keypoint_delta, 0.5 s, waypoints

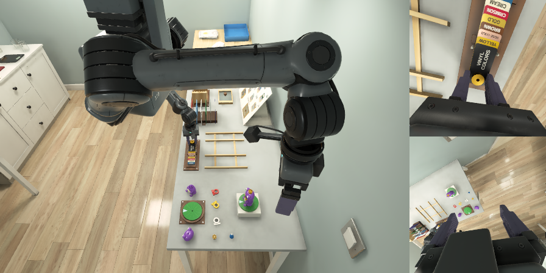R 154 450 270, 0 100 0, -28 0 -96, 94. L -128 1064 984, 0 100 0, -100 0 -5, 34. Base. Camera 1109, -3 72 69, 100 5 0

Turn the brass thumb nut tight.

R500500500 L500500499528500476472500524 B501500500
